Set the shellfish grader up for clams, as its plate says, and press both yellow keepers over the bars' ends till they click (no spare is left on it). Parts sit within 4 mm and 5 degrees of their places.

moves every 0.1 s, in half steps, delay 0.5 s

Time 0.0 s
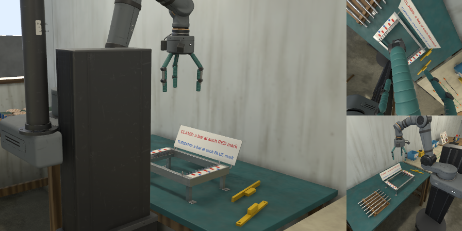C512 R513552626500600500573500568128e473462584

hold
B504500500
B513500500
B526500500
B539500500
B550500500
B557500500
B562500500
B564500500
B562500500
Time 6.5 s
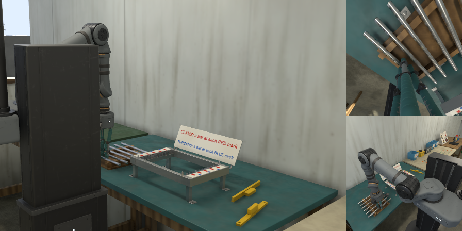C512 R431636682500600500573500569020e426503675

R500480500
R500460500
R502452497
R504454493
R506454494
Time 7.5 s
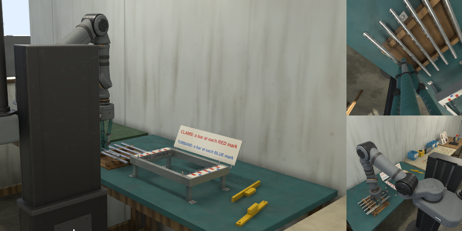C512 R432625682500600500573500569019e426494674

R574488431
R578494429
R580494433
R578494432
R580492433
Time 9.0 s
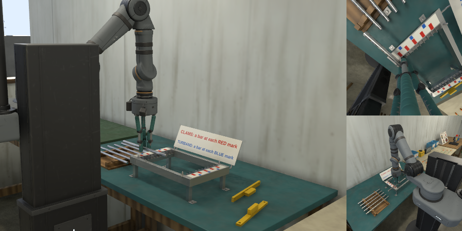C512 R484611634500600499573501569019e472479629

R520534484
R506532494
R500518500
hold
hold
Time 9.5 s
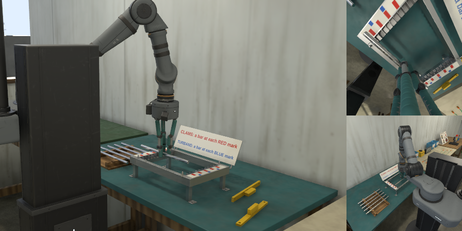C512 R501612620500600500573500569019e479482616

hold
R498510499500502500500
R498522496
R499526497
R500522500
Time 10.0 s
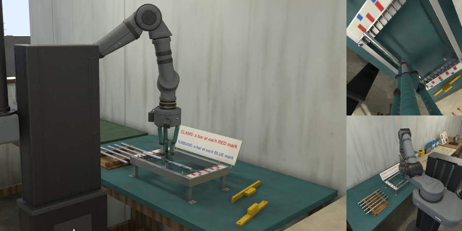C512 R503617619500600499573500569019e483487616

R500512500
hold
R500500500
hold
R500500500498500499510
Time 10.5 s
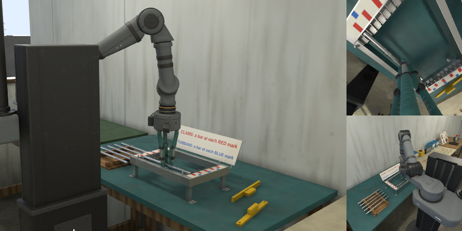C512 R502622618500600499573500568019e485490616

R500500500498500499508
hold
R500500500
hold
hold
R500480500
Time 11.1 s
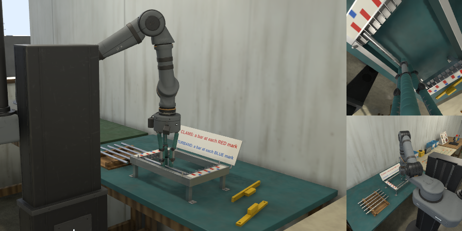C512 R502623618500600499573500568020e486492616

R499458502
R493440507
R482432517500500500510
R467446536
R451470554
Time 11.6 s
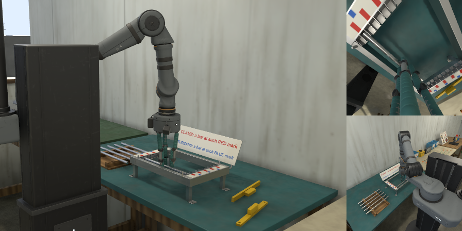C512 R502623618501600499573500568027e486492617

R438492569
R432506575
R428512577
R428514577
R431514577502500501500
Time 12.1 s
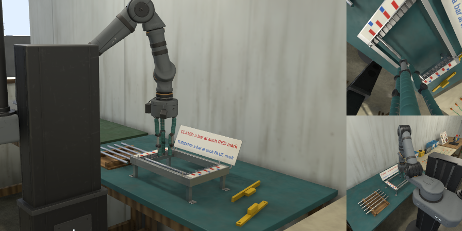C512 R499609622501600499573500568033e475480618

R431514577
R429512575
R429512575
R431512577
R431514577
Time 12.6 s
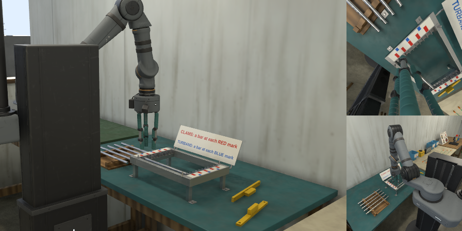C512 R481609642501600499573500568037e464479636

R431514577
R428514577
R431514577502500501500
R435520570
R449536555
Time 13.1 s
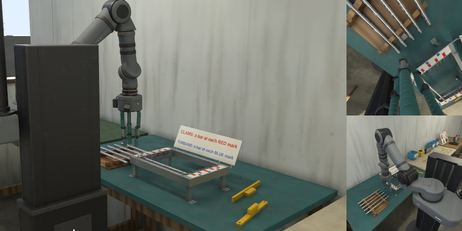C512 R462613663501600499573500568037e450481654

R465550539
R483550522
R496540509
R500522500
hold
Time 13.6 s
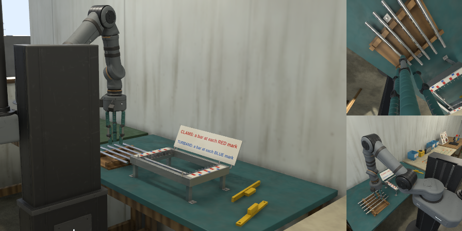C512 R443617684501600499573500568037e433486669

hold
R500500500
R500504500
R500516500
R500530500502498501500
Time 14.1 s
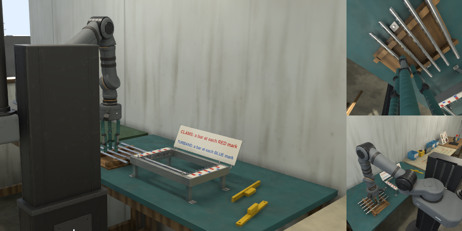C512 R439628689500600499573500568037e431496677

R502534501
R502530501
R500518500
R500506500
hold
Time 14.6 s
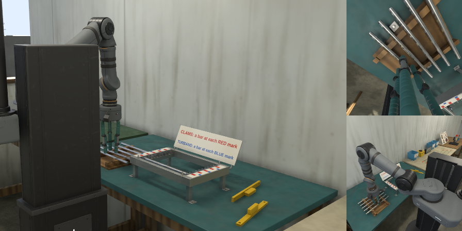C512 R438630689500600500573500568037e432498678

R501500498500500500473
hold
R500500500
hold
hold
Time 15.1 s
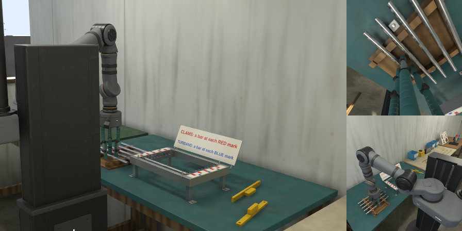C512 R438636689500600500573500569037e433503680

hold
hold
hold
hold
hold
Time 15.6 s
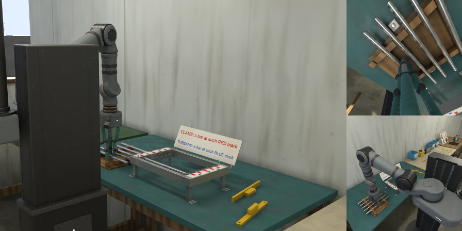C512 R438636689500600500573500569020e434503680

R500478500
R501452498
R505424492
R516408482
R536418464
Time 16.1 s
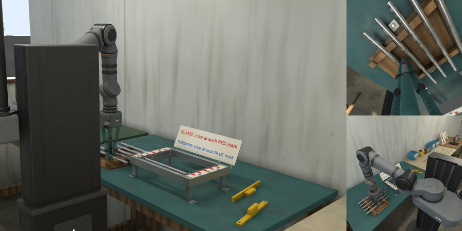C512 R438636689500600500573500569019e434503680

R556440448
R572468435
R580488426
R582498422
R584500423
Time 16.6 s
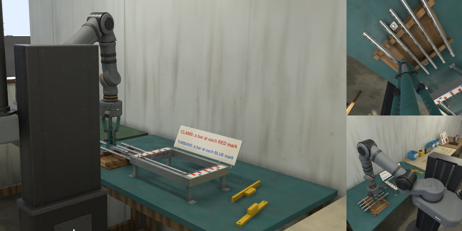C512 R440621687500600501573499569019e432490673

R581500424
R582500422
R582500422
R584500423
R584498423
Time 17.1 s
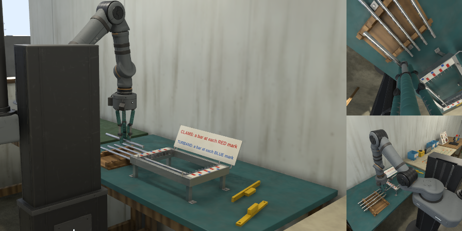C512 R459613670500600501572500569019e447482657

R583498425
R584498423498500499500
R581500427
R572502435
R559506446
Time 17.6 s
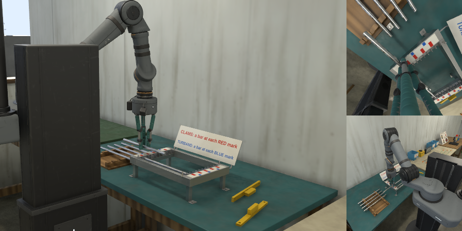C512 R481613649500600500573500569019e465483640

R537516465
R518524483
R505518496
hold
hold
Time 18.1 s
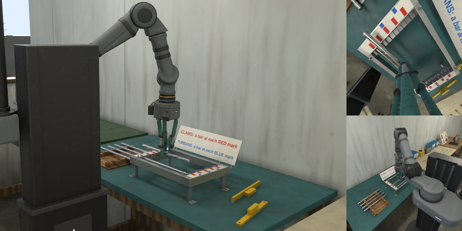C512 R503613629499600500573501569019e479485623

hold
R500510500
R500522500500502500500
R500526500
R500522500
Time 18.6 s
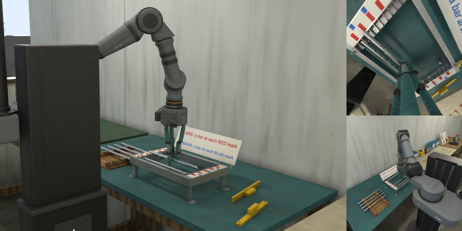C512 R508618624500600499573500569019e484490619

R500512500
hold
R500500500
hold
R500502500500500500510
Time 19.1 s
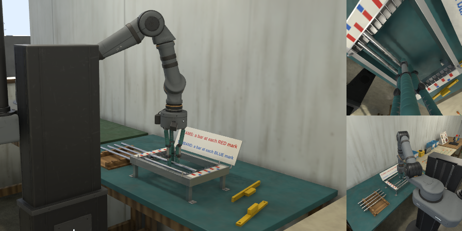C512 R508621623500600500573500568019e486493619

R500502500500500500508
hold
hold
hold
hold
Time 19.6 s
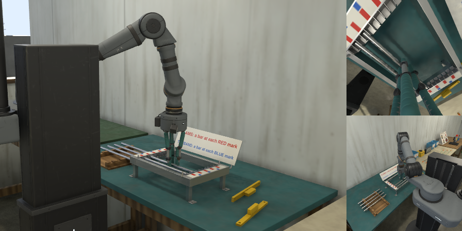C512 R508623623500600500573500568019e486494619

R499482502
R496466507500502500500
R480468520500508500500
R463482538500514500500
R448492557500520500500
R435494570499522502510
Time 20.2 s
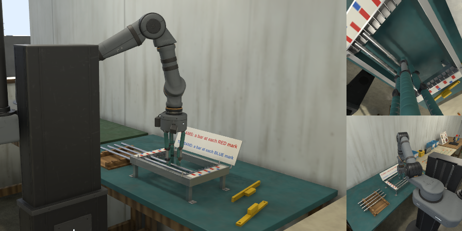C512 R508623623500600500573500568028e487494619

R433490569499522502500
R442484563500520500500
R461474541500514500500
R476466525
R473472530502500501500
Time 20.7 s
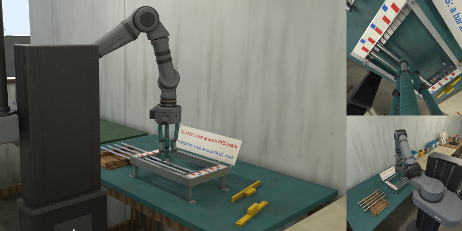C512 R501617631500600500580500561028e479488626

R460486546502494501500
R446496565499490502500
R435498577499488502500
R432500582500488500500
R430500581502490501500
